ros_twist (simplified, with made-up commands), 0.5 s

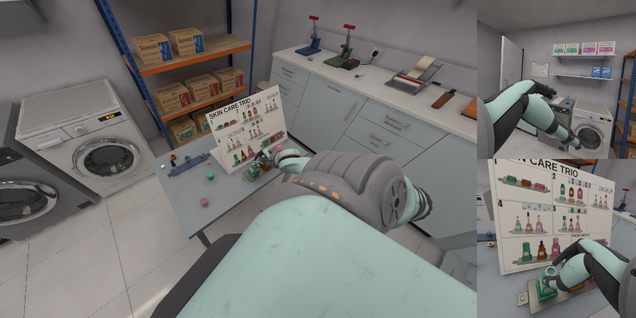R 269 -435 94, 43 32 -84, 59 -81 0, 15, tips 13 20 105, 13 59 106, 6 37 62. L 283 453 470, 65 -61 -46, -76 -51 -40, 81, tips 13 10 103, 18 -89 104, 3 -89 105. Base. Head -49 51. Camera 42 -57 657, 41 -47 -78, -75 -66 1

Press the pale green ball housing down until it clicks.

right_twist: {linear: {x: -0.001, y: 0.001, z: 0.013}, angular: {x: 0.00, y: 0.00, z: 0.00}}
right_gripper: {position: 0.012}
right_thumb: {thumb_x: 0.000, thumb_y: 0.008, thumb_z: 0.000}
right_index: {index_x: 0.000, index_y: -0.008, index_z: 0.000}
right_middle: {middle_x: -0.002, middle_y: 0.001, middle_z: 0.002}
left_twist: {linear: {x: 0.000, y: 0.000, z: 0.000}, angular: {x: 0.00, y: 0.00, z: 0.00}}
left_gripper: {position: 0.081}
left_thumb: {thumb_x: 0.000, thumb_y: 0.000, thumb_z: 0.000}
left_index: {index_x: 0.000, index_y: 0.000, index_z: 0.000}
left_middle: {middle_x: 0.000, middle_y: 0.000, middle_z: 0.000}
cmd_vel: {linear: {x: 0.000, y: 0.000}, angular: {z: 0.000}}
head: {pan: 0.00, tilt: 0.00}
